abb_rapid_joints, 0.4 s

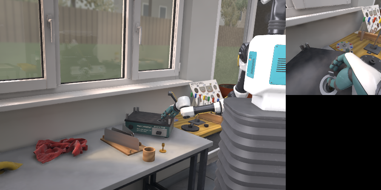R joints -9 32 84 -21 -55 137, 410 -554 878, 65 -11 -75, -19 -98 -2, 27, tips 15 25 124, 24 67 125, 6 68 125, -10 40 65, -21 39 59. Torso joints 457. Base. Camera 464 1091 1394, 5 -97 -22, -100 -6 4
MoveAbsJ [-9.2,31.8,84.4,-21.4,-54.6,136.8], vmax, fine, tool0;
g_MoveTo 27.4;
Set_thumb [14.6,25.4,124.3];
Set_index [23.9,67.5,125.3];
Set_middle [6.4,68.1,125.4];
Set_ring [-9.9,39.8,64.7];
Set_little [-21.4,39.2,59.3];
Set_torso [457.4];
Set_base [0.0,0.0,0.0];

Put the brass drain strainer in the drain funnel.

MoveAbsJ [-11.7,35.2,92.0,-16.8,-58.6,133.4], vmax, fine, tool0;
g_MoveTo 27.7;
Set_thumb [14.6,25.5,124.3];
Set_index [24.3,68.4,125.5];
Set_middle [6.3,68.4,125.5];
Set_ring [-9.9,39.8,65.8];
Set_little [-20.9,39.2,59.1];
Set_base [0.0,0.1,0.0];
